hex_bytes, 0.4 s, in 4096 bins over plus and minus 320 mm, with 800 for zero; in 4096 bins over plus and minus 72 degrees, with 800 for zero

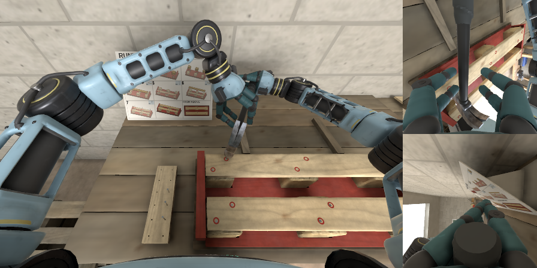R 132 297 521, -93 -2 37, 1 100 7, 0, tips 19 21 128, 19 30 141, -19 18 141, -19 -10 139. L 118 298 306, 52 82 -23, 75 -57 -32, 41, tips 19 26 131, 19 -31 131, -19 -28 131, -19 25 131. Base. Head 0 50. Camera 489, 0 77 63, 100 0 0

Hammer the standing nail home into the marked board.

800800800800800800FFF8007FA80D8008008008007F07FC8008008008037F77D0800800800A3F8008008008008298008008008008008067FE800800800800800
